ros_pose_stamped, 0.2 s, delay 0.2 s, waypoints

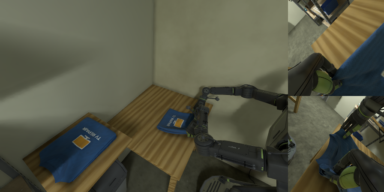R 516 -161 877, 0 9 -100, -15 99 9, 1, tips 15 36 126, 21 52 126, 4 53 126, -13 48 122, -28 49 109. L 483 55 878, 2 -20 -98, -6 -98 19, 2, tips 14 -35 125, 22 -52 126, 4 -52 126, -13 -47 122, -28 -49 110. Base. Camera 276 760 1745, 55 -58 -60, -74 -68 -2
right_pose: {position: {x: 0.5162, y: -0.1613, z: 0.8773}, orientation: {x: -0.073, y: 0.996, z: 0.044, w: 0.002}}
right_gripper: {position: 0.0014}
right_thumb: {thumb_x: 0.0146, thumb_y: 0.0361, thumb_z: 0.1255}
right_index: {index_x: 0.0212, index_y: 0.0517, index_z: 0.1261}
right_middle: {middle_x: 0.0040, middle_y: 0.0534, middle_z: 0.1257}
right_ring: {ring_x: -0.0125, ring_y: 0.0479, ring_z: 0.1222}
right_little: {little_x: -0.0280, little_y: 0.0492, little_z: 0.1095}
left_pose: {position: {x: 0.4827, y: 0.0553, z: 0.8782}, orientation: {x: 0.995, y: -0.031, z: 0.011, w: 0.098}}
left_gripper: {position: 0.0018}
left_thumb: {thumb_x: 0.0143, thumb_y: -0.0354, thumb_z: 0.1249}
left_index: {index_x: 0.0216, index_y: -0.0521, index_z: 0.1262}
left_middle: {middle_x: 0.0043, middle_y: -0.0522, middle_z: 0.1261}
left_ring: {ring_x: -0.0128, ring_y: -0.0470, ring_z: 0.1219}
left_little: {little_x: -0.0278, little_y: -0.0491, little_z: 0.1096}
base: {forward: 0.0000, left: 0.0000, turn_left: 0.000}

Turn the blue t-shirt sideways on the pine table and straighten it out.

right_pose: {position: {x: 0.5202, y: -0.1588, z: 0.8937}, orientation: {x: -0.070, y: 0.997, z: 0.042, w: 0.002}}
right_gripper: {position: 0.0000}
right_thumb: {thumb_x: 0.0184, thumb_y: 0.0714, thumb_z: 0.1089}
right_index: {index_x: 0.0193, index_y: 0.0319, index_z: 0.1171}
right_middle: {middle_x: 0.0047, middle_y: 0.0436, middle_z: 0.1208}
right_ring: {ring_x: -0.0124, ring_y: 0.0479, ring_z: 0.1219}
right_little: {little_x: -0.0277, little_y: 0.0496, little_z: 0.1095}
left_pose: {position: {x: 0.4869, y: 0.0572, z: 0.8945}, orientation: {x: 0.995, y: -0.031, z: 0.011, w: 0.098}}
left_gripper: {position: 0.0000}
left_thumb: {thumb_x: 0.0191, thumb_y: -0.0680, thumb_z: 0.1102}
left_index: {index_x: 0.0190, index_y: -0.0319, index_z: 0.1171}
left_middle: {middle_x: 0.0047, middle_y: -0.0424, middle_z: 0.1207}
left_ring: {ring_x: -0.0127, ring_y: -0.0466, ring_z: 0.1217}
left_little: {little_x: -0.0277, little_y: -0.0490, little_z: 0.1096}
base: {forward: 0.0004, left: 0.0001, turn_left: 0.000}
